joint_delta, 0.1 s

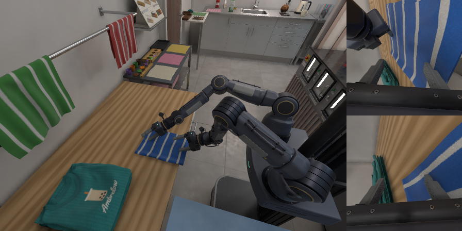R joints 12 84 32 59 -51 -5 -118, 757 8 873, 71 54 -45, -22 -44 -87, 80. L joints -27 75 2 102 47 -68 53, 558 5 873, 88 15 -45, -47 13 -87, 79. Torso joints 580. Base. Camera 429 553 1650, 20 -69 -69, -96 -28 0

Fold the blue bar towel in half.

R501501502500499501500501 L500500501500500502501501 B500500500
